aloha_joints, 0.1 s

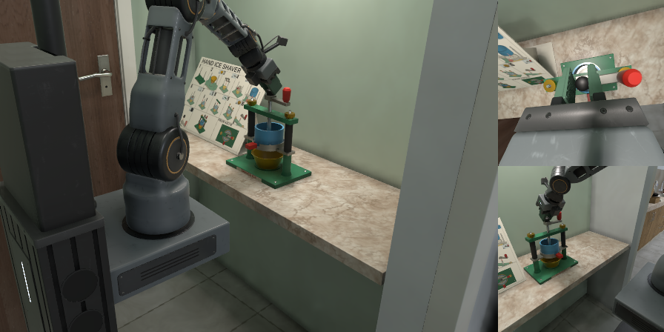R joints -25 14 104 -36 30 -127, 565 180 272, 65 -1 -76, -2 -100 0, 23. Torso joints 460. Base. Camera -356 -777 591, 60 69 -40, 76 -65 2
[-0.444, 0.237, 1.816, -0.621, 0.521, -2.215, 0.24, 0.460, 0.000, 0.000, 0.000]

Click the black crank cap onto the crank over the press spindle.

[-0.445, 0.239, 1.816, -0.626, 0.524, -2.208, 0.41, 0.460, 0.000, 0.000, 0.000]
